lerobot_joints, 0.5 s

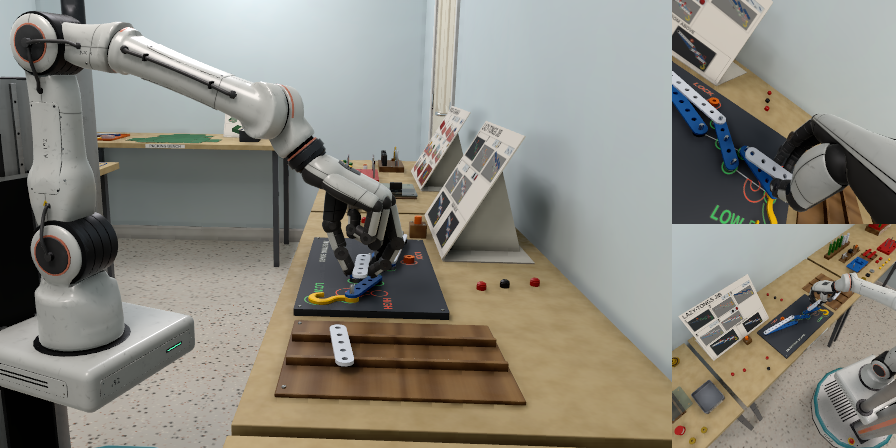R joints -8 -8 118 4 37 -29, 576 124 65, 5 1 -100, 94 33 5, 19, tips 22 45 177, 34 85 178, 9 85 178, -14 60 80, -31 59 72. Torso joints 300. Base. Camera 937 -797 372, -40 89 -24, 91 41 1
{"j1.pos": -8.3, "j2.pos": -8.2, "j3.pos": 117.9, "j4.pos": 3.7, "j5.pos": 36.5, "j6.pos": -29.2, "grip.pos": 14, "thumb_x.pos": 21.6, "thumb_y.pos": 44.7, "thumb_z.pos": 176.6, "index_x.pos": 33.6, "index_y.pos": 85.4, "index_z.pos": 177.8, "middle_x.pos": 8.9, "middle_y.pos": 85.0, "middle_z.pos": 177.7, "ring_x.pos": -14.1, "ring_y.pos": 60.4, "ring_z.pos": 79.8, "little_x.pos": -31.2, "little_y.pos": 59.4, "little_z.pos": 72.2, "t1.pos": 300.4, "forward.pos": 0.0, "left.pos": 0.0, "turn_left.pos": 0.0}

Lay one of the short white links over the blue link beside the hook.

{"j1.pos": -10.8, "j2.pos": -9.8, "j3.pos": 119.3, "j4.pos": -0.3, "j5.pos": 36.5, "j6.pos": -22.8, "grip.pos": 3, "thumb_x.pos": 22.6, "thumb_y.pos": 58.4, "thumb_z.pos": 173.1, "index_x.pos": 33.3, "index_y.pos": 80.3, "index_z.pos": 176.5, "middle_x.pos": 8.2, "middle_y.pos": 80.1, "middle_z.pos": 175.5, "ring_x.pos": -14.3, "ring_y.pos": 60.7, "ring_z.pos": 79.7, "little_x.pos": -30.6, "little_y.pos": 59.4, "little_z.pos": 72.1, "t1.pos": 300.4, "forward.pos": 0.1, "left.pos": 0.0, "turn_left.pos": 0.0}
